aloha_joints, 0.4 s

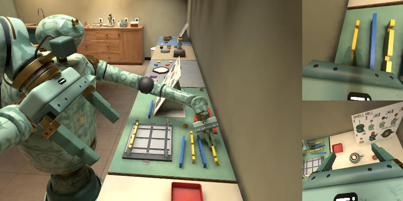R joints 32 94 32 116 -126 123 -15, 395 -448 441, 68 -2 -73, -1 -100 2, 110. L joints 77 13 -68 40 -100 61 -103, 705 64 28, 31 -61 -73, -92 0 -39, 9. Torso joints 280. Base. Camera 513 -732 652, -10 89 -45, 99 11 -2
[1.342, 0.229, -1.187, 0.704, -1.739, 1.058, -1.802, 0.09, 0.561, 1.633, 0.554, 2.025, -2.195, 2.144, -0.259, 1.00, 0.280, 0.000, 0.000, 0.000]

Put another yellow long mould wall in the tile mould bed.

[1.344, 0.240, -1.192, 0.728, -1.745, 1.059, -1.782, 0.00, 0.561, 1.633, 0.554, 2.024, -2.194, 2.144, -0.259, 1.00, 0.280, 0.000, 0.000, 0.000]
